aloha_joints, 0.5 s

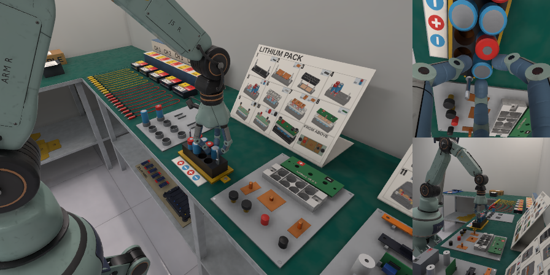R joints 7 13 112 1 44 14, 415 -59 73, 1 -2 -100, 93 -37 1, 29, tips 0 -21 147, 20 12 147, -20 11 147. Torso joints 179. Base. Camera 73 -491 490, 48 67 -57, 79 -62 -5
[0.128, 0.229, 1.952, 0.013, 0.764, 0.241, 0.20, 0.000, -0.021, 0.147, 0.020, 0.012, 0.147, -0.020, 0.011, 0.147, 0.179, 0.000, 0.000, 0.000]

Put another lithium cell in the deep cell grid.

[0.125, 0.195, 1.935, 0.012, 0.815, 0.246, 0.22, 0.000, -0.022, 0.147, 0.020, 0.012, 0.146, -0.020, 0.012, 0.147, 0.179, 0.000, 0.000, 0.000]
